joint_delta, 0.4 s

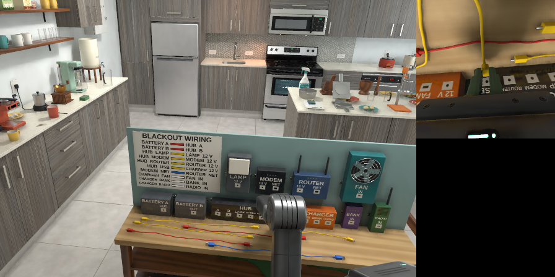R joints 23 36 77 -4 37 8, 617 -321 55, 44 -24 -86, 48 88 0, 12. Torso joints 313. Base. Camera -347 409 983, 85 -35 -40, -37 -93 2

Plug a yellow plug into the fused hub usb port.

R502525462497502499488
